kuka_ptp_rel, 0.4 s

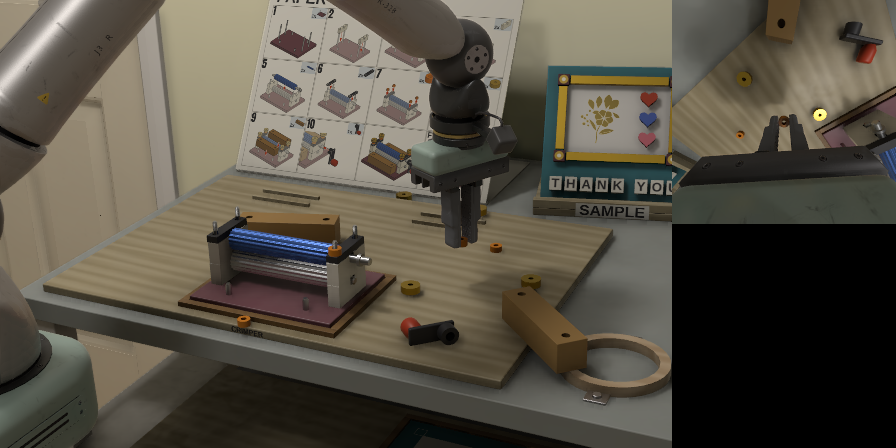R joints 42 39 7 88 -5 52 -94, 499 -354 78, 1 0 -100, -86 50 -1, 14. Torso joints 470. Camera -659 -831 611, 81 45 -38, 47 -88 -5

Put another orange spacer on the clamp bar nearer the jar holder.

PTP_REL {A1 -1.09, A2 -14.10, A3 1.12, A4 17.10, A5 0.98, A6 -3.03, A7 2.50}
GRIP(11.4)
